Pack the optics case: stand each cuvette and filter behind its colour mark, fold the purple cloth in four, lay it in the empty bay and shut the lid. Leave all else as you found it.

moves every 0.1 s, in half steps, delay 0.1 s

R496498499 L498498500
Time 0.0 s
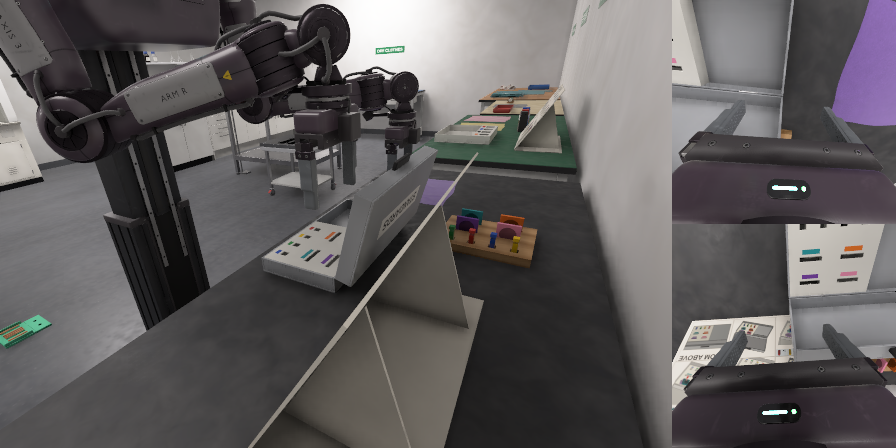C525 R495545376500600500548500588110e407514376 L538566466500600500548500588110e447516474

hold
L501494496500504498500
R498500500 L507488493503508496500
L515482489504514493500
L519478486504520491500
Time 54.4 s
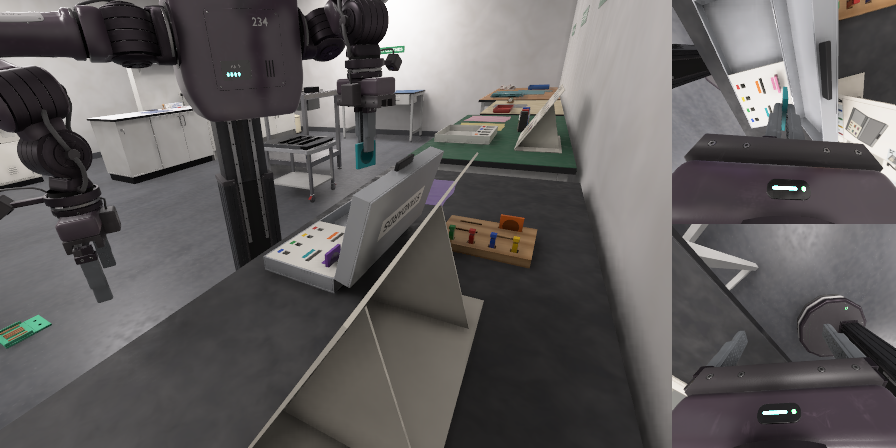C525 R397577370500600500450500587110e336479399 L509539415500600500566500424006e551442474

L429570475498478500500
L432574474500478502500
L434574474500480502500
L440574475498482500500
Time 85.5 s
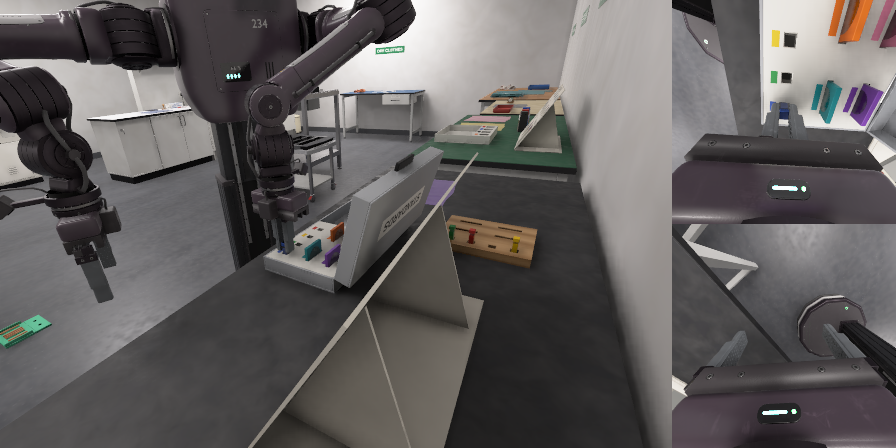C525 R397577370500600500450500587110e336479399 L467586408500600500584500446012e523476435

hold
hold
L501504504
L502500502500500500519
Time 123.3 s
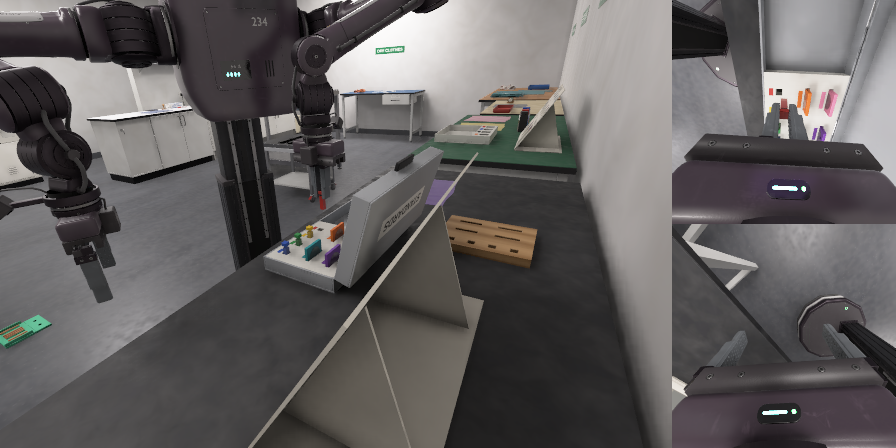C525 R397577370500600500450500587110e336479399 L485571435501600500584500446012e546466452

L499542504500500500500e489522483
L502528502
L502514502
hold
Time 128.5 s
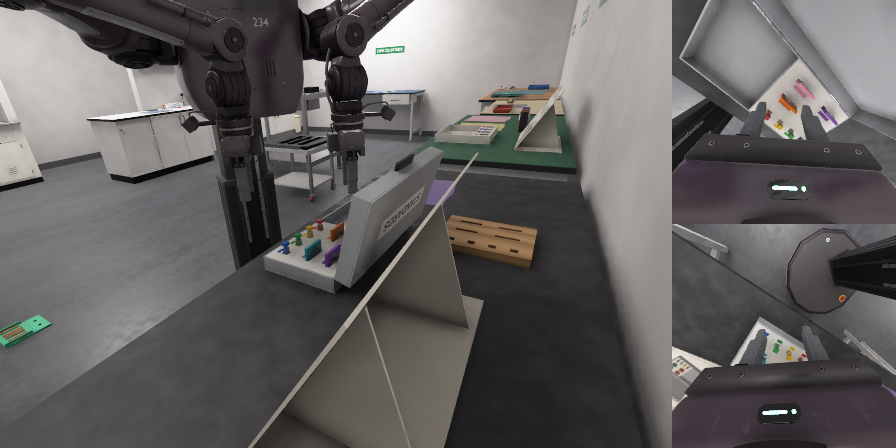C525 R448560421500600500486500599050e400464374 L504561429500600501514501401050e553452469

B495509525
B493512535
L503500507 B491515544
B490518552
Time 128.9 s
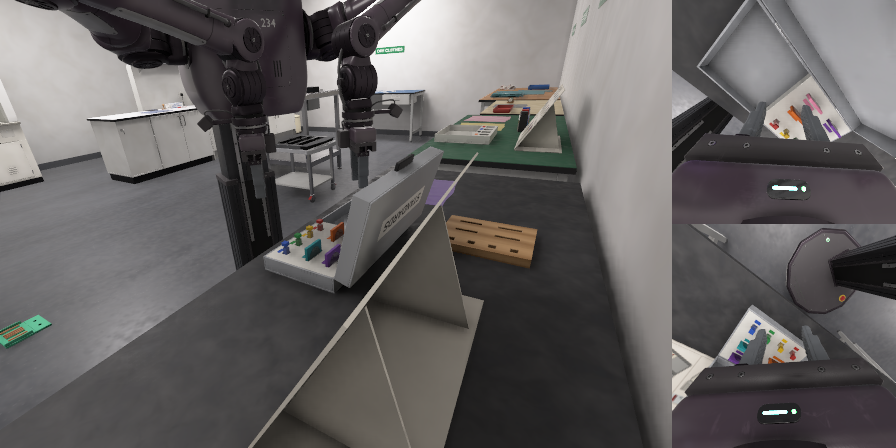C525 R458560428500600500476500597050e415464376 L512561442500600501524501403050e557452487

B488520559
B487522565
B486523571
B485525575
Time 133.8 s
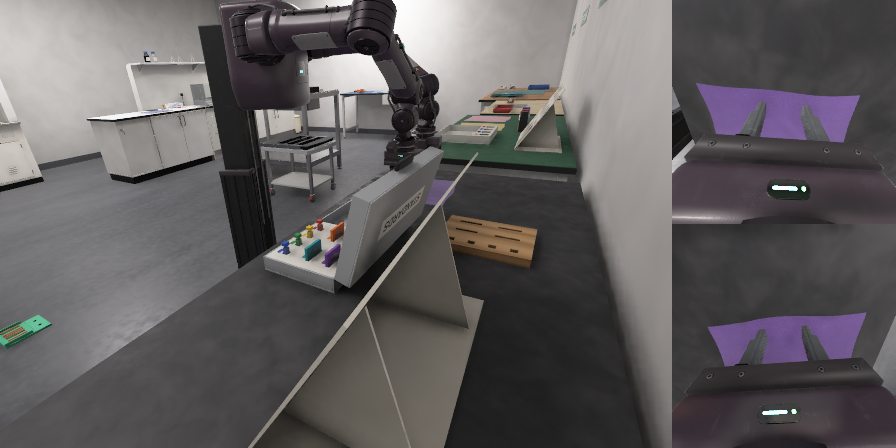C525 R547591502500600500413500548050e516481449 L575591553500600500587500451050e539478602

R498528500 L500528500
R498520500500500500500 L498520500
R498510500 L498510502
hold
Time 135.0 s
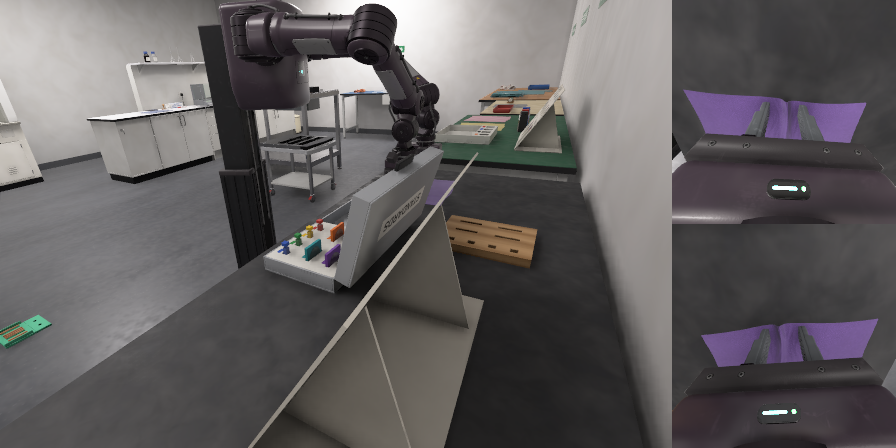C525 R547597502500600500413500549040e517484450 L575597553500600500587500451040e539482600

hold
R498502500500500500500
L498500502500500500490
L498500502500500500490
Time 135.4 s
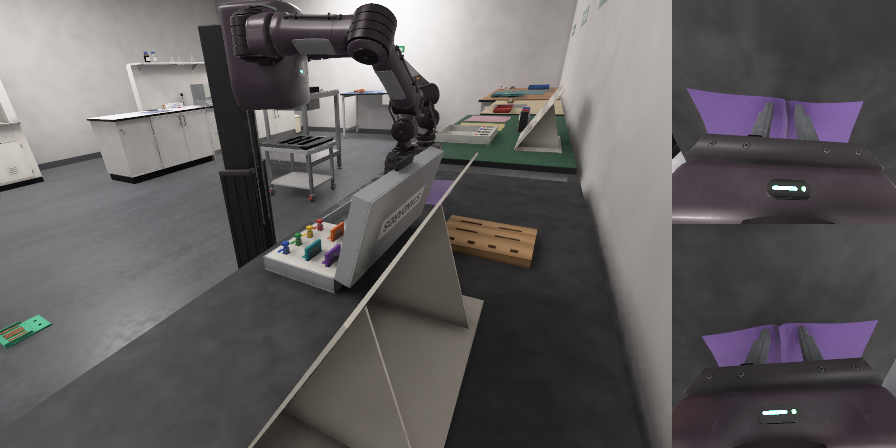C525 R547597502500600500413500549036e517484450 L576597552500600500587500451022e539482600

R498502500500500500490 L498502502500500500490
R498502500500500500490 L498502502500500500490
R498502500500500500490 L498502502500500500494
R498502500500500500490 L498502502500500500494
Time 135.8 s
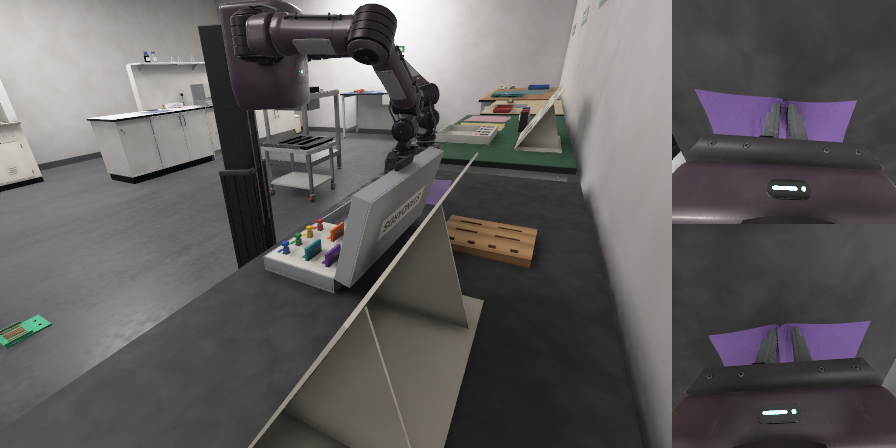C525 R547597502500600500413500549016e517484450 L576597552500600500587500451009e539482600

R498502500500500500492
R498502500498500500494
hold
R496502497500500500500
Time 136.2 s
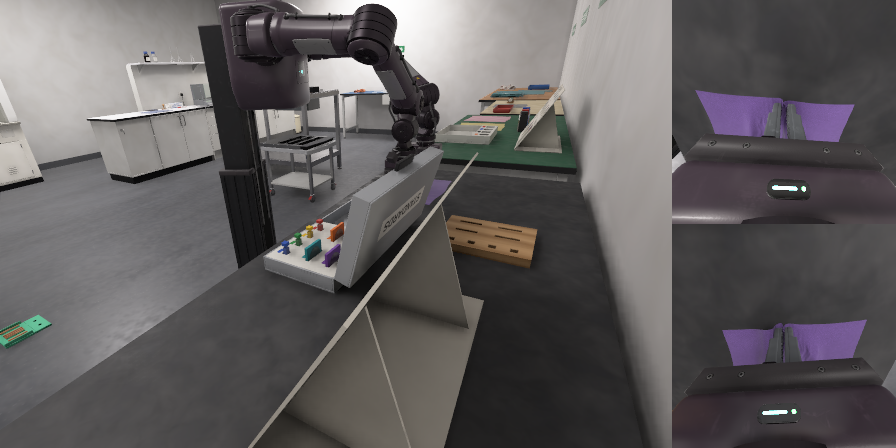C525 R547597502500600499413500549003e517484450 L576597552500600500587500451008e539482600

hold
hold
hold
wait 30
R498488500 L496488501
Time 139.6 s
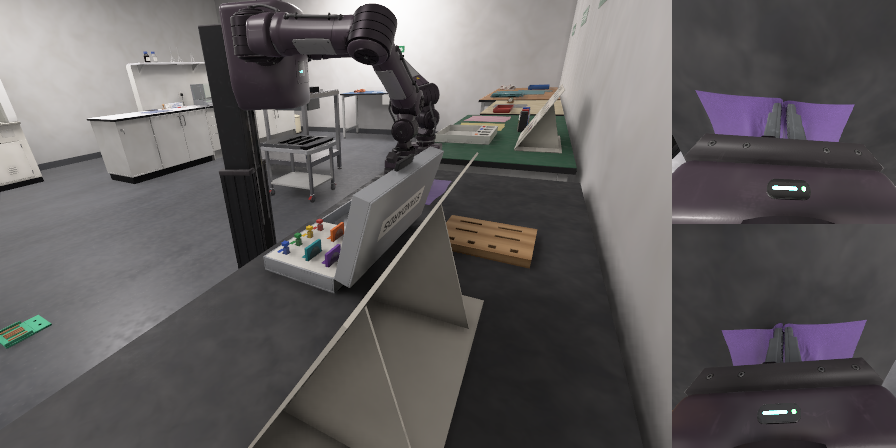C525 R547597502500600500413500549003e517484450 L576597552500600500587500451008e539482600

R498472500 L496472501
R498446502e499468494 L498444498
R496422501500502500500 L498420498
R495402503 L496402497500502500500e494440507
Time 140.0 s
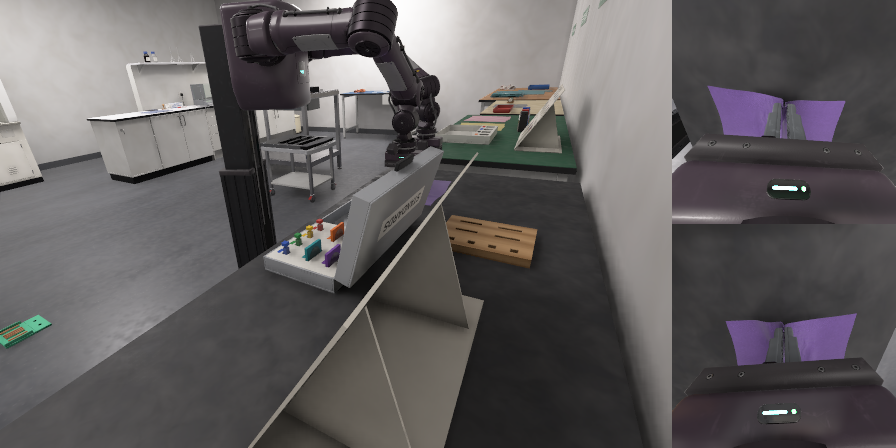C525 R547586502500600500413500549002e516478447 L576586552500600500587500451008e539475603

R498394502 L498394498
R507396497500502500500e488442489 L508394491500502500500
R519408488500504500500 L522408480500504500500
R542444472500506500500 L552444464502506500500
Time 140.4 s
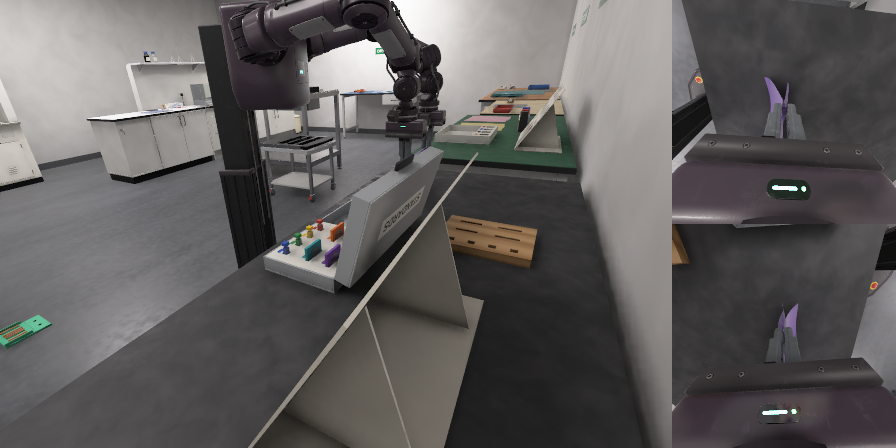C525 R549564501501600500414501551002e512466444 L578564550501600500586499449008e536462604

R559480461500508502500 L571482451502508502500
R548504465500506502500 L557506459500506502500
R522516484500504500500 L526514481500504498500
R479518514 L483518513
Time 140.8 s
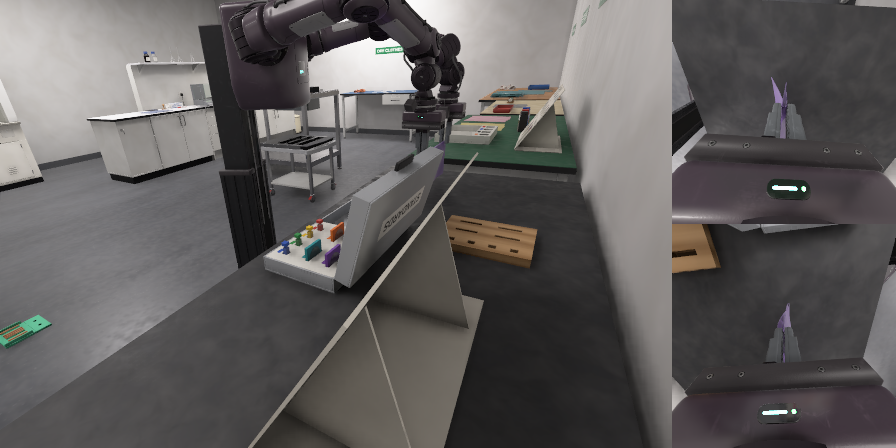C525 R559563494499600500416499555002e512466444 L590563542500600501584501446008e538465590

R446518536 L448520534
R434520546498500498500e507512507 L434520546498500500500
R432524545e508512510 L431524547
R436532542e511520515 L436532542
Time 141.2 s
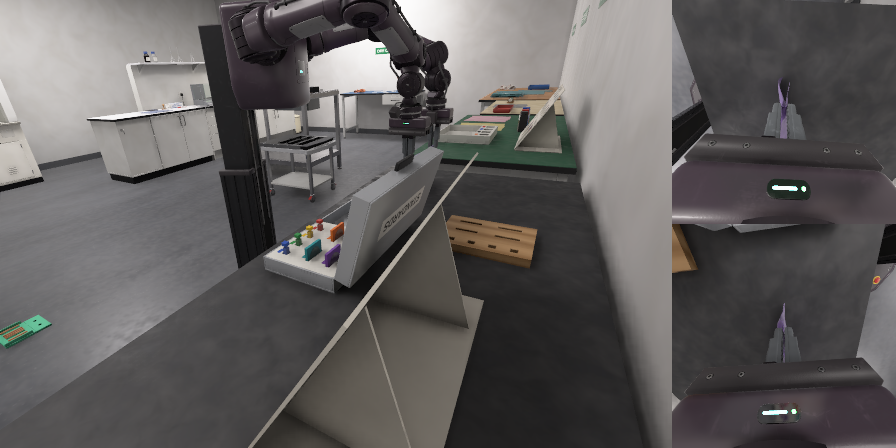C525 R548567502501600500417501555002e513468444 L579567549500600500584500445008e538464600

R441540539e513526517 L439538539
R444544535e514530521 L444544535
R447546532e513530525 L446546534e496518530
R454546527e510530520 L453544529e498518522
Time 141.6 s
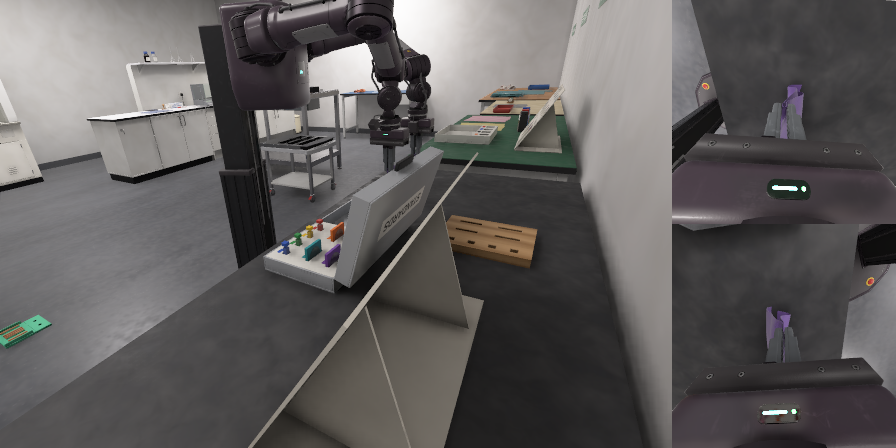C525 R534578511500600499417501555002e516474449 L565578558500600500584500445008e535468614

R462544525 L463542523e499522516
R467542520 L465544521e499530516
R470544518 L468544518e495544524
R468546518 L470544518
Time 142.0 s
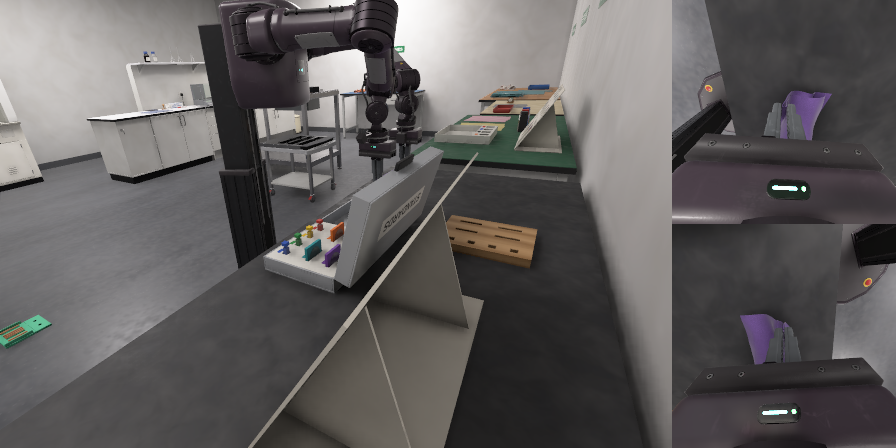C525 R528586516500600500417501555002e518479452 L558586563500600500584500445008e535471617

R470542518 L470542518
R476532516 L474532515
R480524508e502516509 L482524511e493532515
R489512502 L491512504
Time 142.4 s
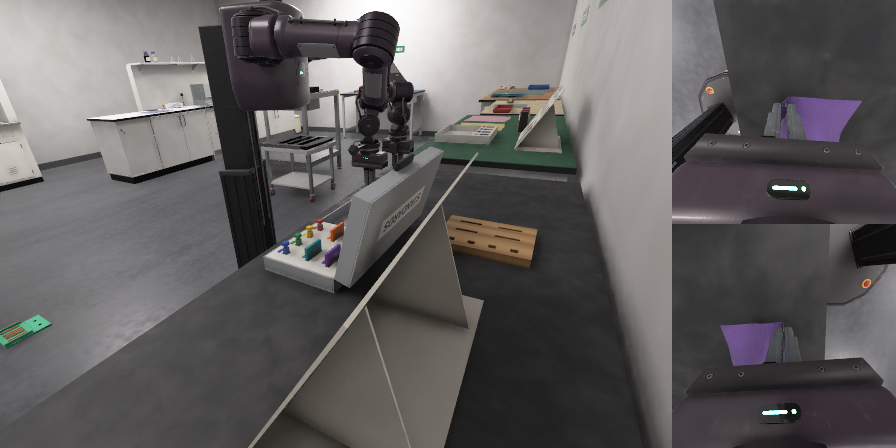C525 R522595520500600500417501555002e519487456 L553595567500600500584500445008e534479621

L496504501
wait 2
R498498500
hold
R498500500500500500522 L498498500500500500516
hold
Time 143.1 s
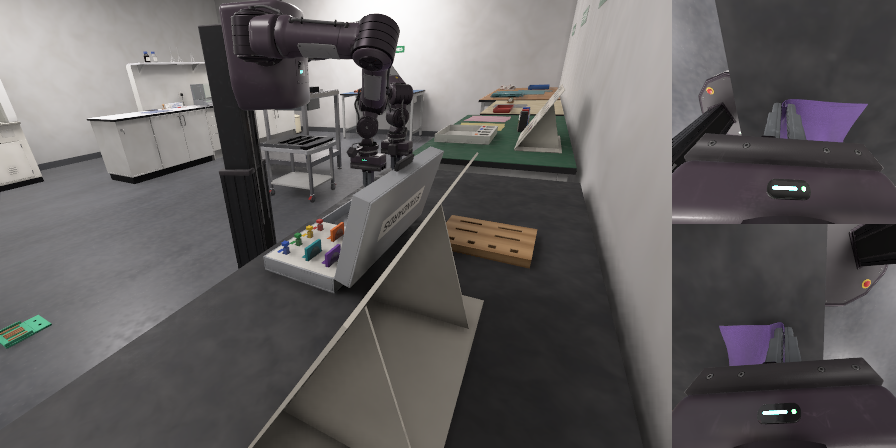C525 R521596520500600500417501555002e519488457 L552596567500600500584500445008e533482623

hold
hold
R498498500
hold
hold
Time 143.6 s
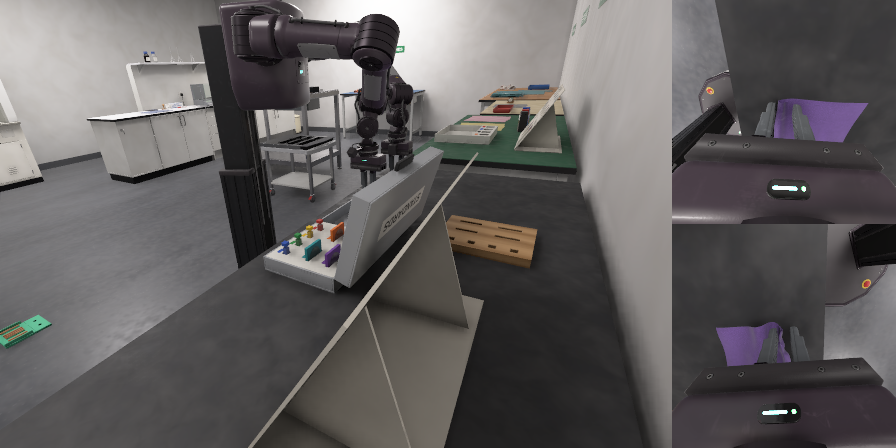C525 R521596520500600500417501555024e519488457 L552596567500600500584500445024e533482623

hold
R493498503 L493498503
R484496507 L484496507
R475492513 L477490514
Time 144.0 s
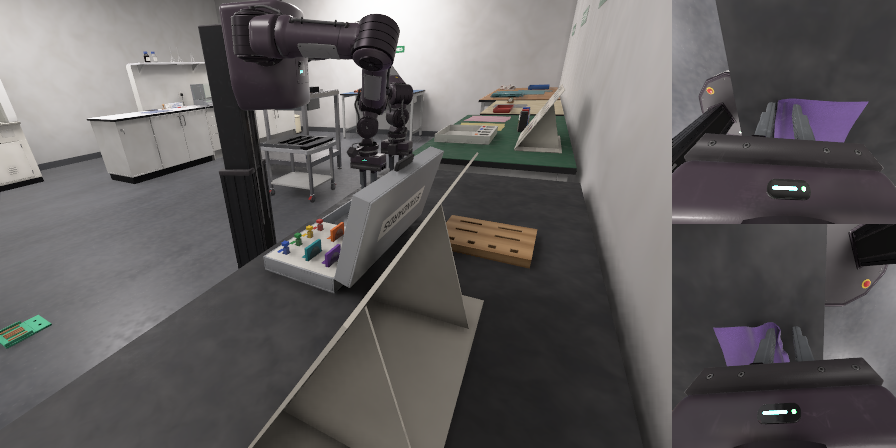C525 R521596520500600500417500555024e520488458 L552596567500600500584500445024e532482624

R468486518 L468484518
R477470514500496500526 L471470512500498500526
R501452504502492500500 L484452499500492500500
R537450489502478500500 L493450482498476500500
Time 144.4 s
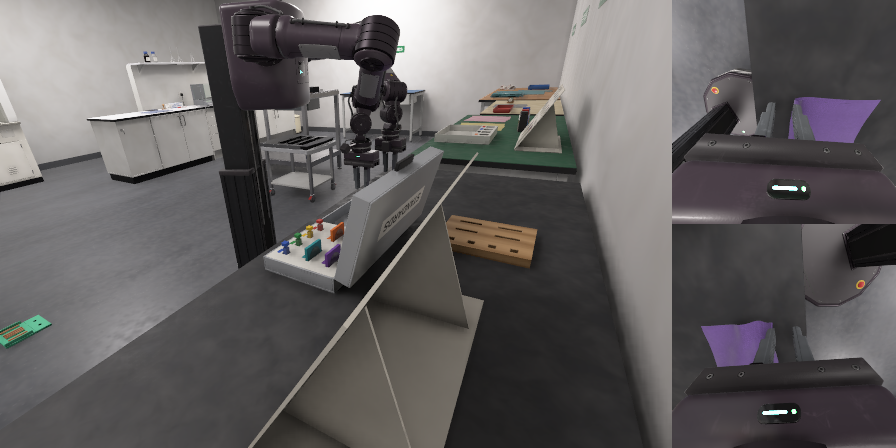C525 R516592524500600500416501554024e520487459 L546592571500600500584500446024e530480629

R570466479504456499500e496452481 L491466474496456501500
R590480478506442499500 L488480469496442501500
R595484476504438499500 L486486467496438501500e506506489
R593486482504438499500 L485488464494438501500e506504489
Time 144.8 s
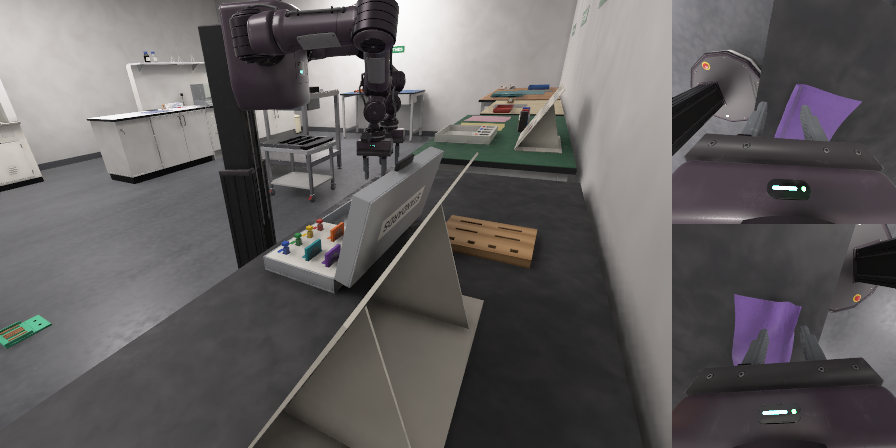C525 R530585520500600503404500527050e519478455 L545584566500600497596499473050e529479630

R591488492506436499500 L481490461494436501500
R577492503506432499500 L480494459494434501500
R552498515506430499500 L480498459494432499500
R532504523506432501500e512490549 L479502461495432497500
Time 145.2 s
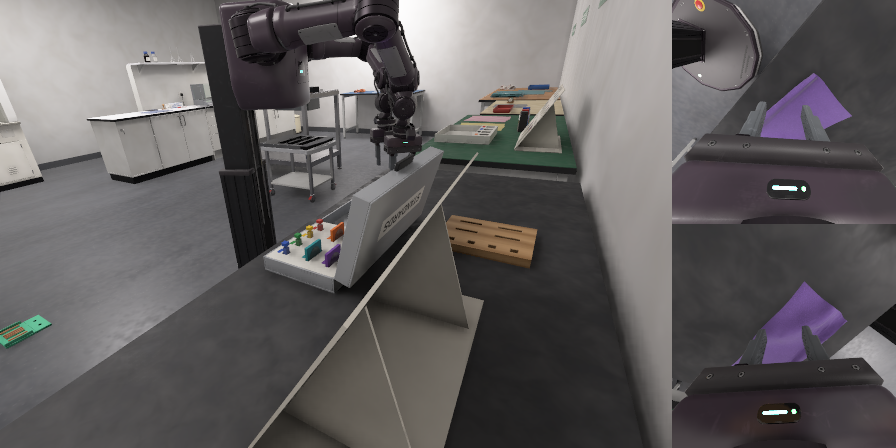C525 R551582519497600507404499472050e521473461 L541583556503600493596500529050e531482627

R524506531505432503500 L477504461495430495500
R520506533504434503500 L477506461495434495500
R516506532504442501500 L479506465495444497500e513516468
R513504525504456501500e506512542 L483506474496456499500e510512471
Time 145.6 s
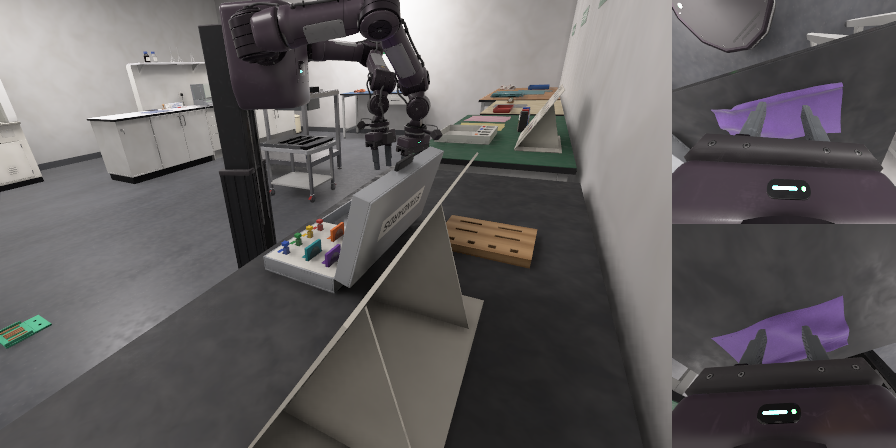C525 R556584525491599508426499432050e523472471 L537584549509599492574499568050e533487622

R507502516502472500500e503520527 L489502482498470500500
R501502506502486500500 L494500489498484498500
R498500502
R498498500 L496500499500500500500
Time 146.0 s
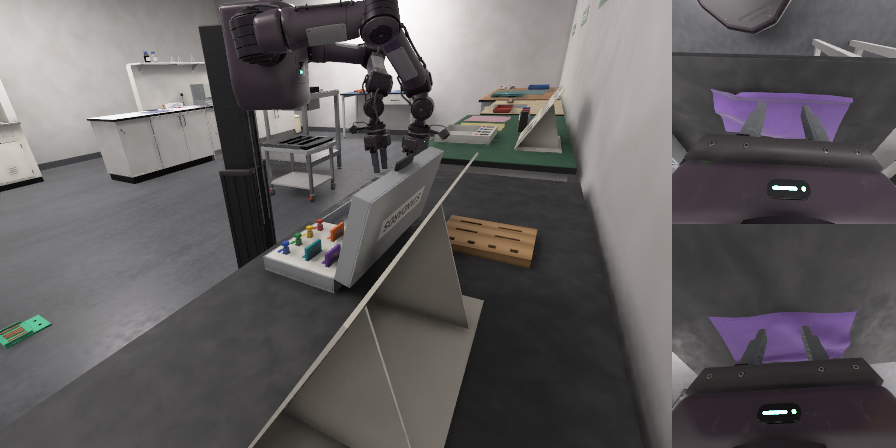C525 R559585529489599507445500417050e523474477 L535585545512599492555500584050e534489618

R498498500500500500500
hold
hold
hold
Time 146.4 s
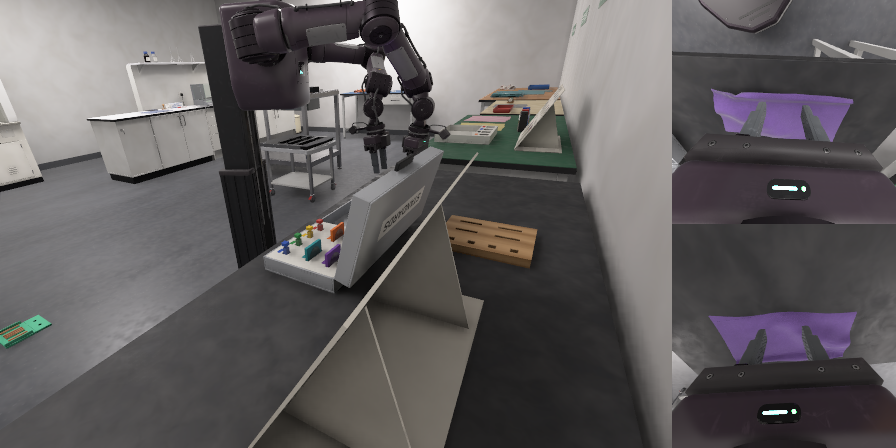C525 R559585529488599508445500417050e523474477 L535585545512599492555500584050e534489618

hold
R497498495
hold
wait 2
R498508498 L498506498
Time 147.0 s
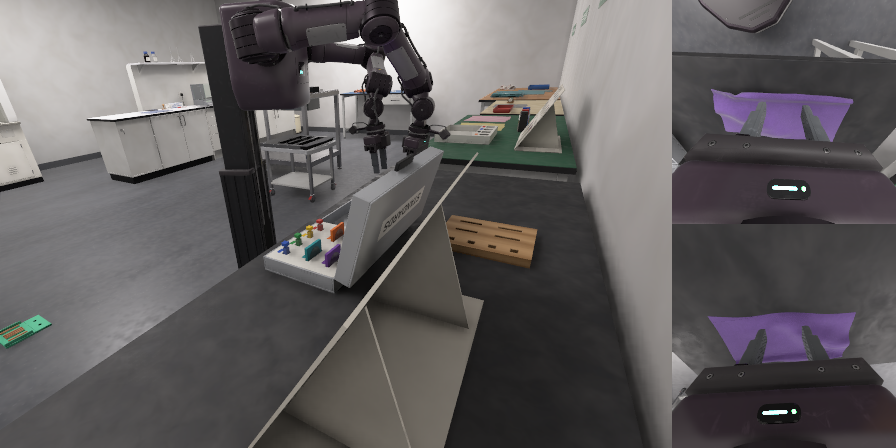C525 R559585529489599508445500417050e523474477 L535585545512599492555500584050e534489618

R498518498500498500500 L500516498500498500500
R501530496500496500500 L503530496
R503538496500496498500 L503538495502498500500
R502538498e502538511 L501536496502498500500
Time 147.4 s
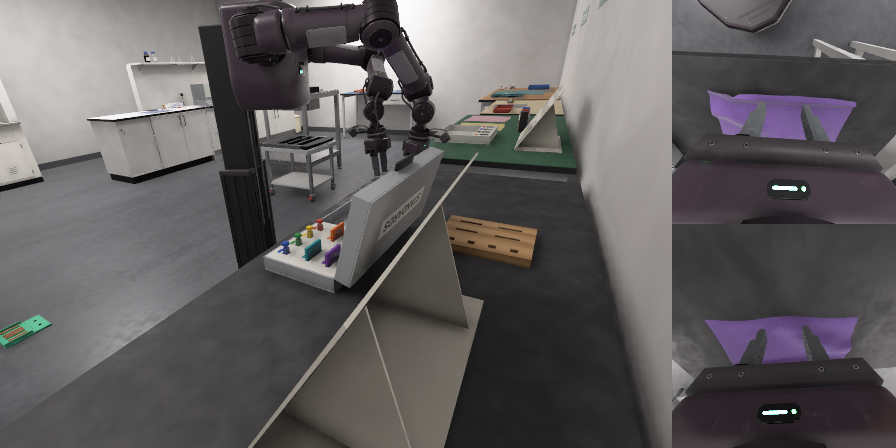C525 R559590528488599507446500416050e524478478 L536590544512599493554500584050e534493616

R498530498e503538507 L501528496500498500500
R496522497500500500500e500526508 L498522498
R498514500e500518510 L498516500
R498506500
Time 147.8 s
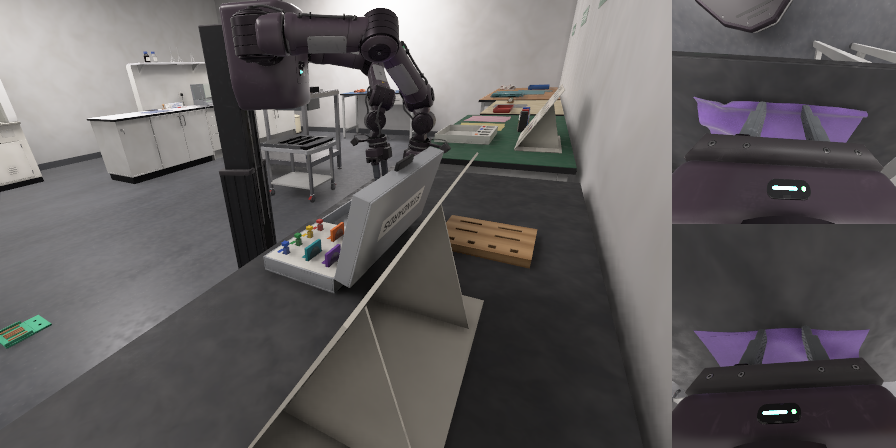C525 R560596528489599507447500415050e524483479 L536596544511599493553500585050e534495615

R498502500
hold
R496500499500500500490 L498500500500500500490
R496500499500500500490 L498500500500500500490
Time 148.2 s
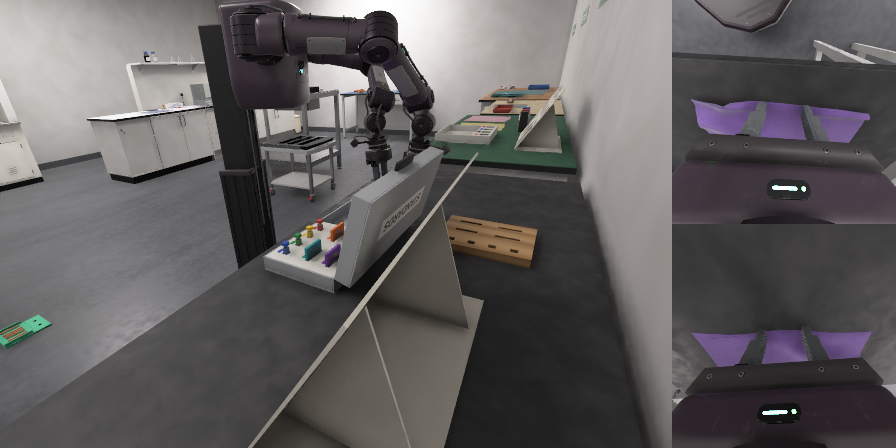C525 R560597528489599507447500415050e524484479 L536597544512599493553500585050e534495615

R496502499500500500490 L498500500500500500490
hold
R496500497500500502490 L498500500500500498490
R496500497500500502490 L498500500500500498490
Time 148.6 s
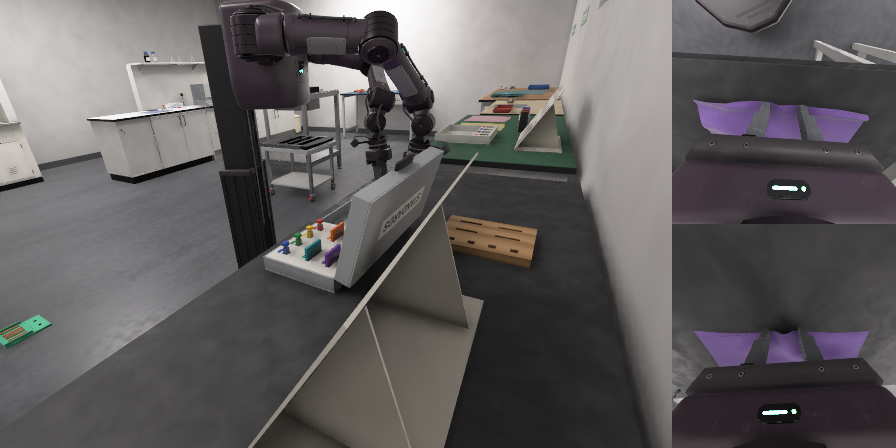C525 R560597528489599508447500415040e524484479 L536597544512599493553500585040e534495615

R496502497500500500490 L498500500500500500490
R496502497498500500490
R496500497498500500490
R496500499500500500490 L498500498500500500490
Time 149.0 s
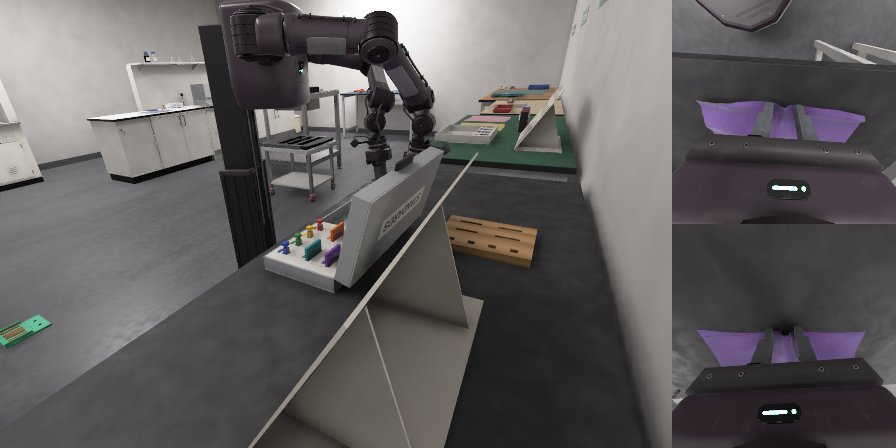C525 R560597528489599507447500415023e524484479 L536597544512599493553500585030e534495616

R496502497500500500490 L498500498502500500490
R496502497500500500490 L498500500502500498490
R496500497500500500494 L498500500500500498500
R496500497500500500495 L498500500500500500490
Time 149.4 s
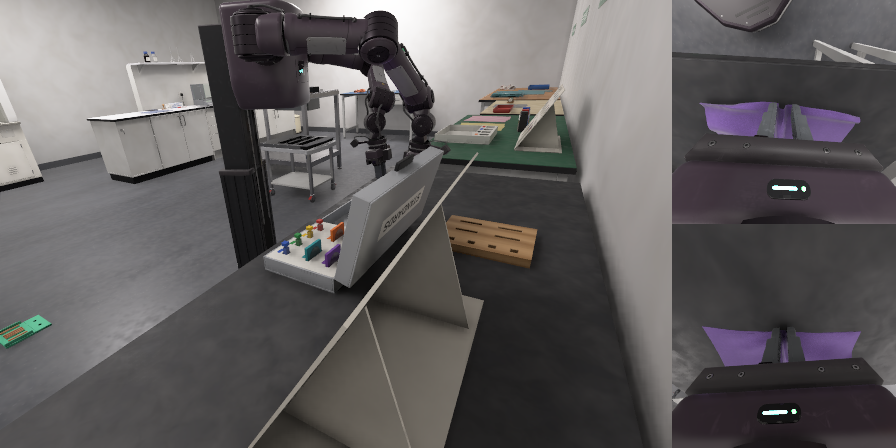C525 R560597528489599508447501415003e524484479 L536597544512599493553499585020e534495615

L498500500500500500490
L498500500500500500495
L498500500500500500495
hold
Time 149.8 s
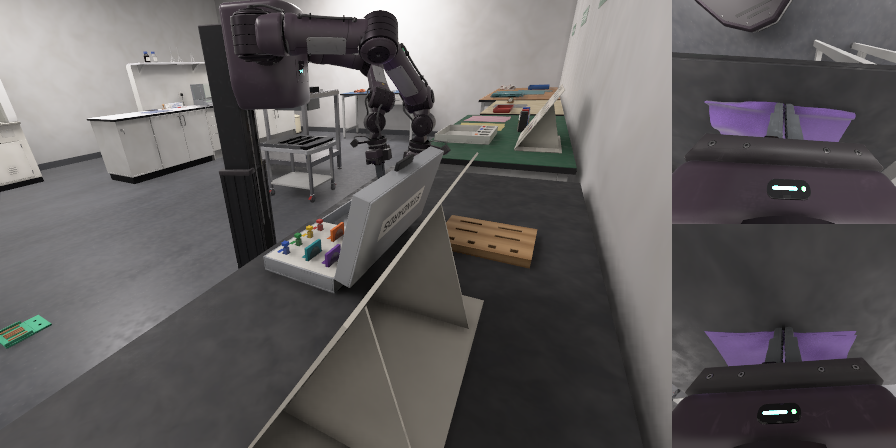C525 R560597528489599507447501415003e524484479 L536597544512599493553500585003e534495615

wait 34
R496490499500502500500 L498488500
R496474499500504500500 L500472500500504500500
R496448497500506500500 L502448500500508500500
R493426494500508500500 L502428500500510500500e504458511
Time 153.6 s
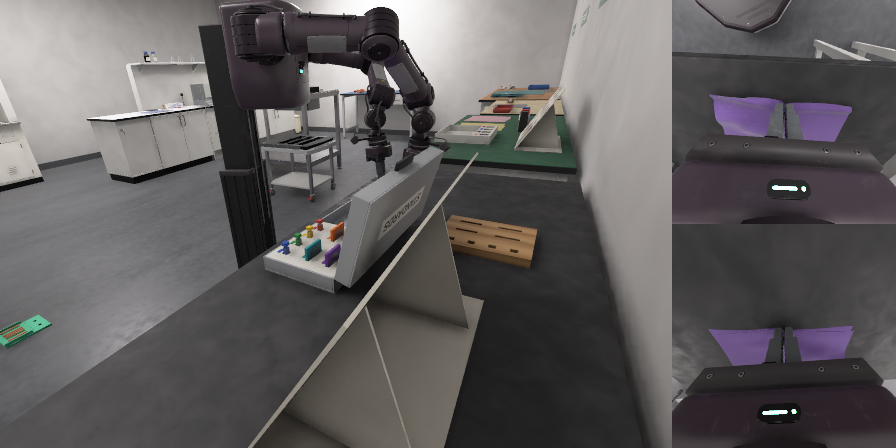C525 R560591528489599508445500417003e524480477 L536591544511599492556500583003e534492617

R493414494500510500500 L502416502500510500500e502450511
R493412494500512500500 L502412502502510500500e502450513
R493410494500512500500 L502410502500512500500e497448514
R491412494500512502500e494474489 L502412502500512500500e496432507
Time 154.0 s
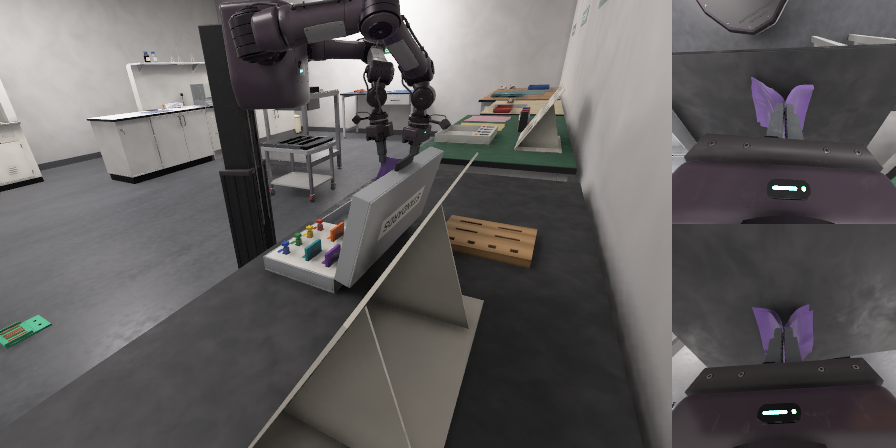C525 R559574527490599509439501421003e523471471 L537574545511599492561500579003e534484619

R493412496500512502500e489456483 L504412503500512500500e493426505
R491414494500512500500e485446485 L502414500502512500500e491424502
R486418491500514500500e484454478 L496420497500514500500e486426497
R476432489500518500500 L489432492500518500500e486434499
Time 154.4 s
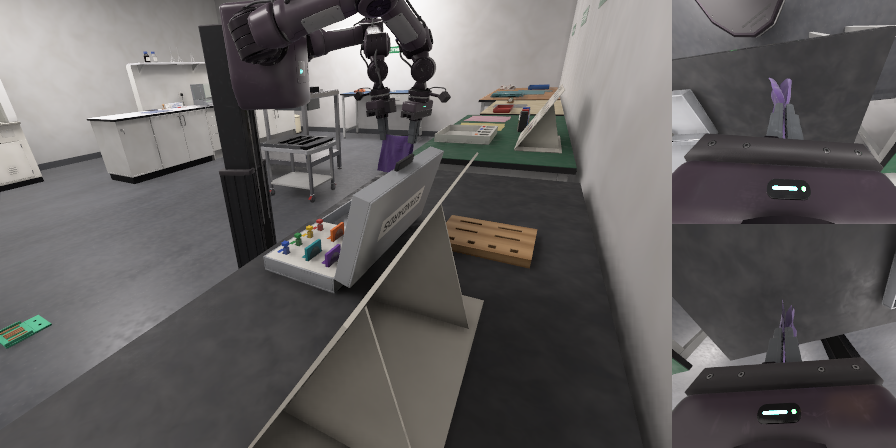C525 R557553526491599509430500428003e519458464 L538553545510599490570500572003e532464622

R470454486500528500500 L490458490500526500500e490460498
R467478483500534500500 L492482490500534500500e495480497
R463492480502536502500 L493494493500538500500e498494500
R459496481502536500500 L493494493500538500500
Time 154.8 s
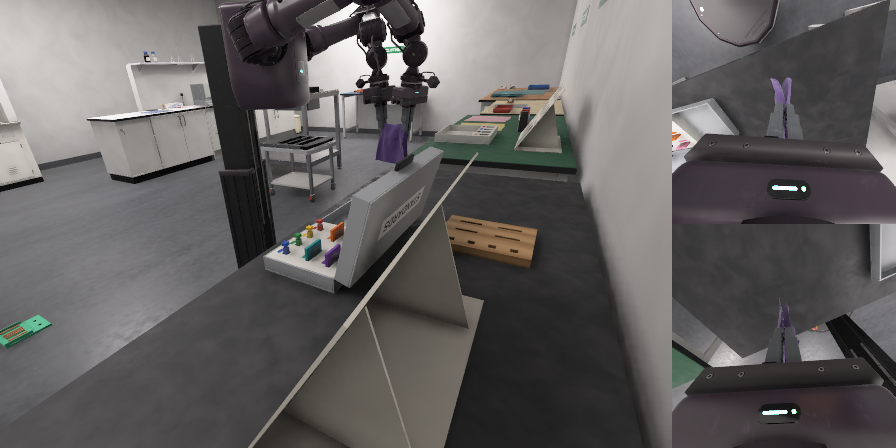C525 R550546523493599512415500447003e515456455 L536547543507599488585500553003e530457622

R457496481500538500500 L491494492500536500500
R455496481500538500500 L489492494500536500500
R455496481500536500500 L489494494500538500500
R455496479500536502500 L491494492500538500500
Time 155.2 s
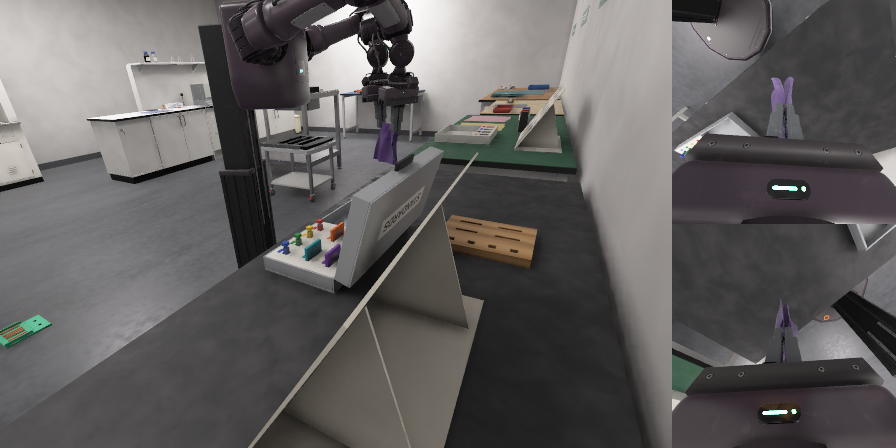C525 R542546519497599513405501470003e512458447 L535546542504599487595500530003e530457622

R457496481500538502500 L491496492500536500500
R457498481500538500500 L489496492500536500500
R457498481500536500500 L489496492500536500500e500490490
R461496482500532500500e481500474 L489496492500532500500
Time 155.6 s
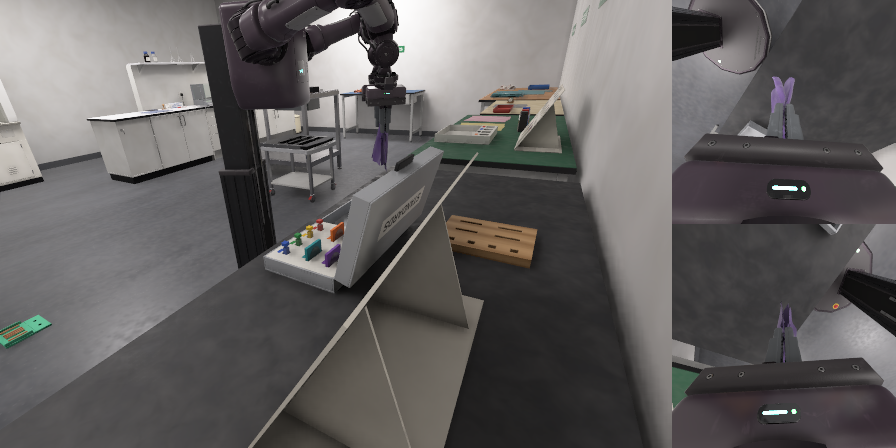C525 R531545514501599514400501502003e507461437 L533545540499599486600500498003e530455620

R472496486500524500500e485492485 L491496494500524500500
R481498492500514500500e489488492 L495498497500514500500
R490500498500506502500 L496500501500506500500
hold
